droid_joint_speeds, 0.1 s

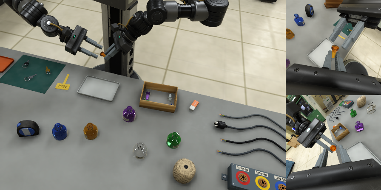R joints 70 -2 -66 76 -53 12 -99, 478 231 986, -25 88 -40, 91 7 -41, 36. L joints 86 74 -87 136 -47 -10 -82, 457 265 961, 45 -53 -72, -76 -65 0, 12. Torso joints 691. Camera 1121 701 1613, -62 -23 -75, -43 90 8

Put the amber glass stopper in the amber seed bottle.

[-0.03, -0.08, -0.05, -0.06, 0.08, -0.02, -0.09, 0.67, 0.01, -0.01, 0.00, 0.00, -0.01, -0.01, 0.01, 1.00, 0.000]
